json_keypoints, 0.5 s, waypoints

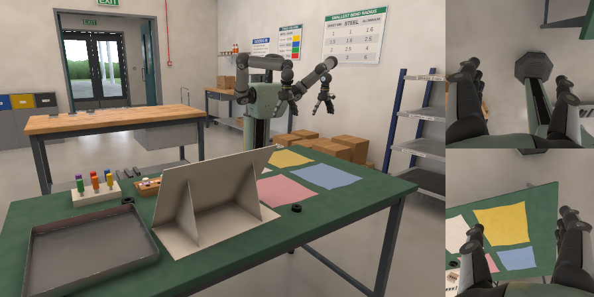R 535 -163 232, 0 0 -100, 0 100 0, 126, tips 0 -75 145, 23 74 147, 0 74 147, -23 74 147. L 427 227 196, 0 0 -100, 0 -100 0, 126, tips 0 76 145, 23 -74 147, 0 -74 147, -23 -74 147. Base. Camera 1975 -1150 537, -89 35 -30, 37 93 0
{"right": {"points": [534.9, -162.6, 351.5, 534.7, -235.7, 231.5, 534.8, -89.6, 231.5], "thumb": [0.0, -75.3, 145.1], "index": [23.0, 73.6, 146.7], "middle": [0.0, 73.6, 146.7], "ring": [-23.0, 73.6, 146.7]}, "left": {"points": [427.5, 227.4, 316.3, 427.5, 154.4, 196.3, 427.4, 300.5, 196.3], "thumb": [0.0, 75.7, 144.9], "index": [23.0, -74.0, 146.6], "middle": [0.0, -74.0, 146.6], "ring": [-23.0, -74.0, 146.6]}, "base": [0.0, 0.0, 0.000]}

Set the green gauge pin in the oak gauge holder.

{"right": {"points": [535.9, -161.9, 351.1, 535.7, -235.0, 231.1, 535.8, -88.9, 231.0]}, "left": {"points": [428.6, 228.1, 315.7, 428.5, 155.0, 195.7, 428.4, 301.1, 195.7]}, "base": [-27.5, -74.9, 0.110]}
